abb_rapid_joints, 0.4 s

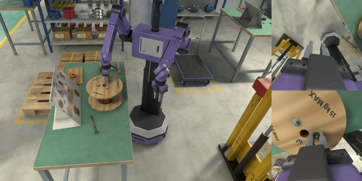R joints 152 -3 1 115 14 -43 84, 456 -230 1027, 0 0 -100, -95 -30 0, 21. L joints 144 -2 4 82 19 -72 -2, 573 213 1114, 0 0 -100, -44 -90 0, 28. Torso joints 827. Base. Camera 1500 407 1981, -71 -27 -66, -38 92 3
T_ROB_R: MoveAbsJ [152.3,-2.6,1.4,115.3,13.8,-42.9,84.1], vmax, fine, tool0;
T_ROB_R: g_MoveTo 21.1;
T_ROB_L: MoveAbsJ [143.6,-1.7,3.7,82.4,18.8,-71.9,-1.5], vmax, fine, tool0;
T_ROB_L: g_MoveTo 28.3;
Set_torso [826.8];
Set_base [0.0,0.0,0.0];

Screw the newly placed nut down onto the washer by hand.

T_ROB_R: MoveAbsJ [151.1,11.5,8.8,115.3,-11.1,-45.6,42.8], vmax, fine, tool0;
